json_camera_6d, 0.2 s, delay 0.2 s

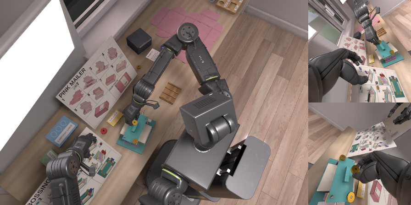R -97 87 1041, 2 42 91, -71 64 -28, 11, tips 16 27 104, 19 57 107, 5 45 103, -9 36 47, -18 35 43. L -246 178 846, -2 38 93, -17 91 -38, 40, tips 12 -13 104, 20 -66 105, 6 -66 105, -8 -34 55, -18 -33 50. Base. Camera 1178, 2 -38 -92
{"right": {"position": [-0.097, 0.087, 1.041], "rotation": [0.702, 0.642, -0.309, -0.712, 0.644, -0.279], "gripper": 0.011, "thumb": [0.016, 0.027, 0.104], "index": [0.019, 0.057, 0.107], "middle": [0.005, 0.045, 0.103], "ring": [-0.009, 0.036, 0.047], "little": [-0.018, 0.035, 0.043]}, "left": {"position": [-0.246, 0.178, 0.846], "rotation": [0.985, 0.165, -0.046, -0.170, 0.911, -0.377], "gripper": 0.040, "thumb": [0.012, -0.013, 0.104], "index": [0.020, -0.066, 0.105], "middle": [0.006, -0.066, 0.105], "ring": [-0.008, -0.034, 0.055], "little": [-0.018, -0.033, 0.050]}, "base": [0.000, 0.000, 0.000]}

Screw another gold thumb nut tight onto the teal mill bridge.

{"right": {"position": [-0.026, 0.031, 1.130], "rotation": [0.851, 0.408, -0.331, -0.510, 0.791, -0.338], "gripper": 0.000, "thumb": [0.017, 0.051, 0.095], "index": [0.016, 0.029, 0.094], "middle": [0.005, 0.046, 0.104], "ring": [-0.009, 0.035, 0.047], "little": [-0.018, 0.035, 0.043]}, "left": {"position": [-0.246, 0.177, 0.846], "rotation": [0.985, 0.165, -0.046, -0.170, 0.910, -0.379], "gripper": 0.040, "thumb": [0.013, -0.012, 0.104], "index": [0.020, -0.066, 0.105], "middle": [0.006, -0.066, 0.105], "ring": [-0.008, -0.034, 0.055], "little": [-0.018, -0.033, 0.050]}, "base": [0.000, 0.000, 0.000]}
